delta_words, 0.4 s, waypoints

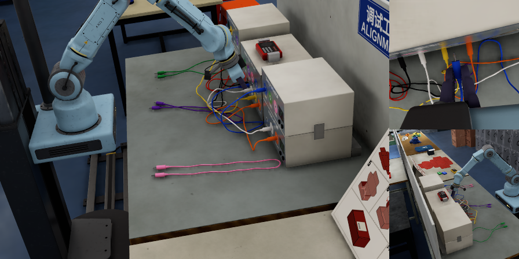R 78 766 1567, 40 92 5, 12 1 -99, 11. Base. Camera 889, -6 51 86, 99 11 0

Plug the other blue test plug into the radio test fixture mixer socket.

R right 20 up 1 away 1 tipaway 0 close 11 B500500500
